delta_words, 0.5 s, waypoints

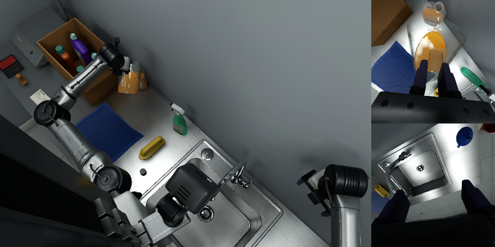R 360 836 163, 0 100 0, 50 0 -86, 94. L -310 1034 777, 4 95 31, 99 0 -13, 22. Base. Camera 1386, -2 90 43, 100 2 0

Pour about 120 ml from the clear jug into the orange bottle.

R right 0 L left 1 down 1 away 9 tipnear 1 close 22 B500500500
